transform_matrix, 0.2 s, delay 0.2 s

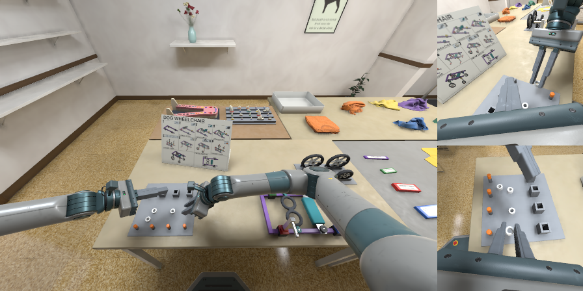R 419 145 62, 7 59 -80, 98 -20 -6, 20. L 465 235 141, 48 -72 -50, -83 -55 0, 0. Base. Head 0 43. Camera 138 3 710, 73 0 -68, 0 -100 0
right matrix: 0.198 0.978 0.070 0.419 0.779 -0.201 0.594 0.145 0.594 -0.064 -0.802 0.062; gripper: 0.020
left matrix: 0.280 -0.832 0.478 0.465 -0.416 -0.554 -0.721 0.235 0.865 0.004 -0.501 0.141; gripper: 0.000
base: 0.000 0.000 0.000
head: -0.002 0.747

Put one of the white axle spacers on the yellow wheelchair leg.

right matrix: 0.471 0.874 -0.124 0.394 0.782 -0.348 0.518 0.031 0.409 -0.340 -0.847 0.118; gripper: 0.000
left matrix: 0.278 -0.837 0.471 0.464 -0.425 -0.547 -0.721 0.221 0.861 0.000 -0.508 0.140
